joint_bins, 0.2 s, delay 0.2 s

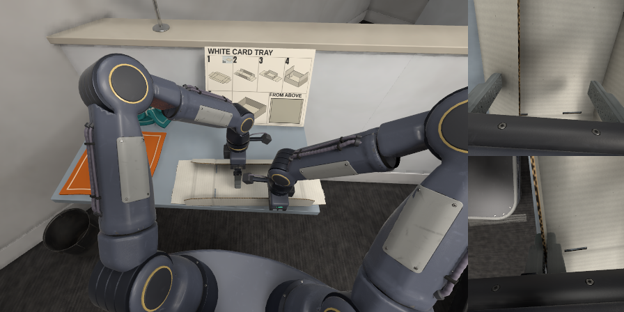R joints -14 39 16 122 -52 38 -26, 354 -55 43, 7 1 -100, 99 15 7, 2. L joints -5 47 16 97 -32 56 -38, 442 73 49, -14 -3 -99, -98 -17 14, 110. Torso joints 490. Base. Camera 44 13 694, 58 11 -81, 18 -98 0

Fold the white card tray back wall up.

128 128 128 128 128 128 127 0 128 130 127 129 127 125 129 255 128 128 128 128
